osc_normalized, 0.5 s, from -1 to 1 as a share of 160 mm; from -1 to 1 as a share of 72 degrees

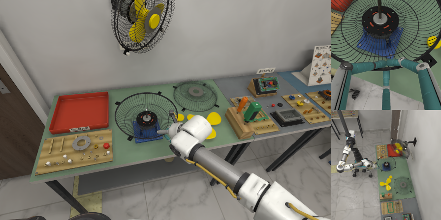R 493 -392 930, 54 27 -80, 7 -96 -28, 3, tips 0 -5 198, 6 4 200, -10 7 200. Base. Camera 9 -314 1601, 69 -10 -72, -9 -99 6

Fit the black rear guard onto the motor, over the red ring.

[-0.051, -0.034, 0.215, -0.001, 0.003, -0.003, 0.56, 0.000, -0.129, 0.016, 0.106, 0.064, 0.010, -0.108, 0.058, 0.005, 0.000, 0.000, 0.000]
